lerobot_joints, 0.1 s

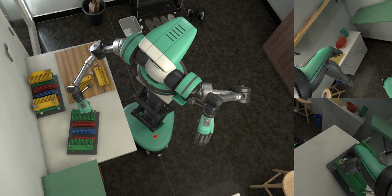R joints 21 51 -24 97 89 -77 -47, 412 -232 101, -20 7 -98, 36 93 0, 5, tips 16 34 124, 16 62 125, 7 46 63, -10 42 56, -22 42 51. L joints 93 129 -34 140 109 -98 44, 198 401 482, 1 0 -100, -87 -50 -1, 96, tips 15 12 123, 21 -106 124, 4 -106 125, -13 -107 122, -28 -104 102. Torso joints 334. Base. Camera 727 388 1766, -35 -22 -91, -65 75 7
{"right_j1.pos": 21.3, "right_j2.pos": 51.5, "right_j3.pos": -24.0, "right_j4.pos": 97.4, "right_j5.pos": 88.9, "right_j6.pos": -77.3, "right_j7.pos": -46.8, "right_grip.pos": 5, "right_thumb_x.pos": 15.5, "right_thumb_y.pos": 34.2, "right_thumb_z.pos": 124.0, "right_index_x.pos": 15.7, "right_index_y.pos": 61.9, "right_index_z.pos": 125.4, "right_middle_x.pos": 6.7, "right_middle_y.pos": 45.5, "right_middle_z.pos": 62.6, "right_ring_x.pos": -10.4, "right_ring_y.pos": 42.1, "right_ring_z.pos": 55.9, "right_little_x.pos": -22.0, "right_little_y.pos": 42.2, "right_little_z.pos": 50.9, "left_j1.pos": 92.6, "left_j2.pos": 129.4, "left_j3.pos": -33.9, "left_j4.pos": 139.5, "left_j5.pos": 108.7, "left_j6.pos": -97.5, "left_j7.pos": 44.2, "left_grip.pos": 100, "left_thumb_x.pos": 15.1, "left_thumb_y.pos": 12.0, "left_thumb_z.pos": 123.1, "left_index_x.pos": 21.1, "left_index_y.pos": -105.7, "left_index_z.pos": 124.2, "left_middle_x.pos": 4.0, "left_middle_y.pos": -106.2, "left_middle_z.pos": 125.3, "left_ring_x.pos": -12.5, "left_ring_y.pos": -106.9, "left_ring_z.pos": 121.5, "left_little_x.pos": -28.1, "left_little_y.pos": -104.4, "left_little_z.pos": 102.2, "t1.pos": 333.5, "forward.pos": 0.0, "left.pos": 0.0, "turn_left.pos": 0.0}

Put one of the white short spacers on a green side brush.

{"right_j1.pos": 21.1, "right_j2.pos": 51.2, "right_j3.pos": -24.2, "right_j4.pos": 97.0, "right_j5.pos": 88.6, "right_j6.pos": -76.8, "right_j7.pos": -47.4, "right_grip.pos": 0, "right_thumb_x.pos": 16.2, "right_thumb_y.pos": 44.6, "right_thumb_z.pos": 120.8, "right_index_x.pos": 16.8, "right_index_y.pos": 51.4, "right_index_z.pos": 122.2, "right_middle_x.pos": 6.7, "right_middle_y.pos": 44.7, "right_middle_z.pos": 63.3, "right_ring_x.pos": -10.2, "right_ring_y.pos": 41.9, "right_ring_z.pos": 56.0, "right_little_x.pos": -21.6, "right_little_y.pos": 42.2, "right_little_z.pos": 51.0, "left_j1.pos": 92.6, "left_j2.pos": 129.4, "left_j3.pos": -33.9, "left_j4.pos": 139.5, "left_j5.pos": 108.7, "left_j6.pos": -97.5, "left_j7.pos": 44.2, "left_grip.pos": 100, "left_thumb_x.pos": 15.1, "left_thumb_y.pos": 12.0, "left_thumb_z.pos": 123.1, "left_index_x.pos": 21.1, "left_index_y.pos": -105.7, "left_index_z.pos": 124.2, "left_middle_x.pos": 4.0, "left_middle_y.pos": -106.2, "left_middle_z.pos": 125.3, "left_ring_x.pos": -12.5, "left_ring_y.pos": -106.9, "left_ring_z.pos": 121.5, "left_little_x.pos": -28.1, "left_little_y.pos": -104.4, "left_little_z.pos": 102.2, "t1.pos": 333.5, "forward.pos": 0.0, "left.pos": 0.1, "turn_left.pos": 0.0}
